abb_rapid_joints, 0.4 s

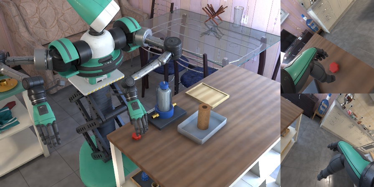R joints 79 120 -65 131 -96 58 -147, 370 -450 210, 0 1 -100, 97 -25 0, 96, tips 15 -12 123, 21 106 124, 4 106 125, -13 107 122, -28 104 102. L joints 95 17 -100 108 46 -73 83, 448 -95 70, 0 0 -100, -95 33 0, 73, tips 15 -3 124, 21 -91 126, 4 -91 126, -13 -91 122, -27 -91 109. Torso joints 228. Base. Camera 1259 -702 968, -64 52 -57, 65 76 -5
T_ROB_R: MoveAbsJ [79.2,120.1,-64.6,131.4,-96.2,57.9,-146.6], vmax, fine, tool0;
T_ROB_R: g_MoveTo 96.0;
T_ROB_R: Set_thumb [15.0,-12.0,123.1];
T_ROB_R: Set_index [21.1,105.7,124.2];
T_ROB_R: Set_middle [4.0,106.3,125.3];
T_ROB_R: Set_ring [-12.5,106.7,121.6];
T_ROB_R: Set_little [-28.1,104.4,102.2];
T_ROB_L: MoveAbsJ [95.2,16.6,-100.4,108.4,46.4,-72.5,82.6], vmax, fine, tool0;
T_ROB_L: g_MoveTo 73.0;
T_ROB_L: Set_thumb [15.1,-2.7,124.4];
T_ROB_L: Set_index [21.3,-90.8,125.6];
T_ROB_L: Set_middle [3.9,-90.5,125.8];
T_ROB_L: Set_ring [-12.6,-91.0,122.1];
T_ROB_L: Set_little [-27.4,-90.7,108.7];
Set_torso [228.3];
Set_base [0.0,0.0,0.0];

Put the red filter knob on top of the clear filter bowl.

T_ROB_R: MoveAbsJ [79.2,120.1,-64.7,131.3,-96.2,57.8,-146.8], vmax, fine, tool0;
T_ROB_R: Set_thumb [14.9,-12.0,123.1];
T_ROB_L: MoveAbsJ [94.4,15.3,-100.7,107.2,45.1,-73.1,84.2], vmax, fine, tool0;
T_ROB_L: g_MoveTo 73.2;
T_ROB_L: Set_thumb [15.4,-2.6,124.3];
T_ROB_L: Set_index [21.3,-90.9,125.6];
T_ROB_L: Set_middle [3.9,-90.4,125.8];
T_ROB_L: Set_ring [-12.6,-91.2,122.1];
T_ROB_L: Set_little [-27.5,-92.3,107.6];
